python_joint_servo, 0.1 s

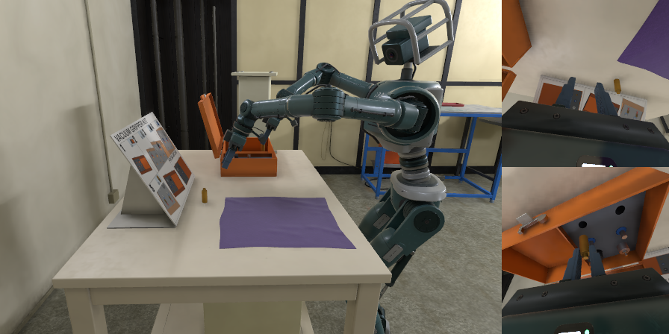R joints 113 13 -118 87 -89 59 -113, 564 -21 118, 42 5 -91, -13 99 0, 16. L joints 102 40 -110 77 -100 66 -120, 635 288 103, 41 13 -90, -32 95 -1, 37. Torso joints 399. Base. Camera 279 1324 441, 23 -92 -31, -97 -25 1
right.servo_j([1.971, 0.222, -2.062, 1.514, -1.558, 1.022, -1.966])
right.gripper.move(0.016)
left.servo_j([1.788, 0.698, -1.922, 1.350, -1.740, 1.152, -2.093])
left.gripper.move(0.037)
torso.move(0.399)
base.move(0.000, 0.000, 0.000)

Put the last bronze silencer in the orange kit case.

right.servo_j([1.972, 0.223, -2.062, 1.515, -1.558, 1.023, -1.965])
right.gripper.move(0.001)
left.servo_j([1.770, 0.782, -1.912, 1.292, -1.715, 1.119, -2.245])
